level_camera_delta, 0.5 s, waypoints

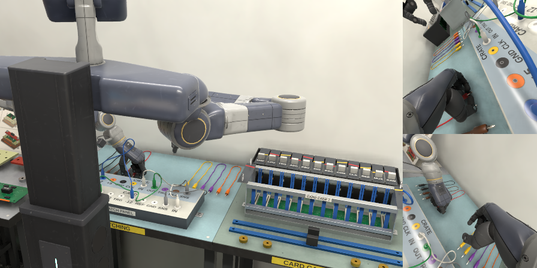R -85 629 1365, -17 98 -3, -17 0 99, 12, tips 15 28 124, 15 66 125, 7 43 74, -10 40 66, -21 39 60. L -243 789 1430, -5 100 1, -98 -5 18, 6, tips 17 -32 106, 18 -62 108, 6 -44 74, -10 -40 66, -22 -40 59. Base. Camera 787, 0 39 92, 100 -1 0

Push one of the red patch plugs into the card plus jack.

R500500500500500500499t500500500i500500500m500500500r500500500l500500500 L500500500500500500499t501499500i500500500m500500500r500500500l500500500
